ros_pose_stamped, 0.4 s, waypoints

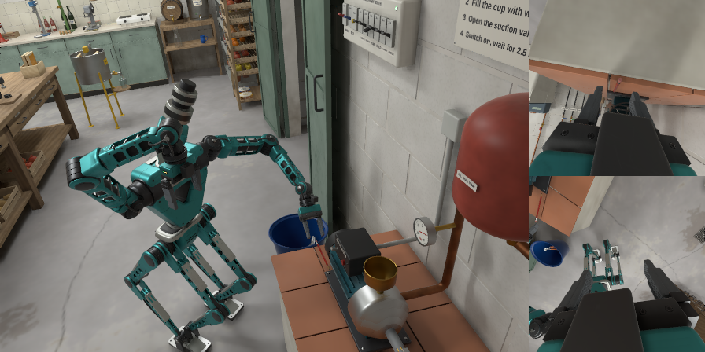R 381 -226 1116, 0 0 -100, 0 -100 0, 94. L 530 274 639, 55 -56 -62, 71 70 0, 50. Camera 1154 -835 1744, -52 67 -53, 82 56 -10
right_pose: {position: {x: 0.3807, y: -0.2260, z: 1.1158}, orientation: {x: -1.000, y: 0.001, z: -0.001, w: 0.000}}
right_gripper: {position: 0.0940}
left_pose: {position: {x: 0.5304, y: 0.2743, z: 0.6392}, orientation: {x: 0.347, y: 0.831, z: -0.168, w: 0.402}}
left_gripper: {position: 0.0503}

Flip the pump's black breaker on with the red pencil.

right_pose: {position: {x: 0.3811, y: -0.2258, z: 1.1158}, orientation: {x: -1.000, y: 0.001, z: 0.000, w: 0.000}}
left_pose: {position: {x: 0.5434, y: 0.2655, z: 0.6123}, orientation: {x: 0.343, y: 0.832, z: -0.166, w: 0.403}}
left_gripper: {position: 0.0303}
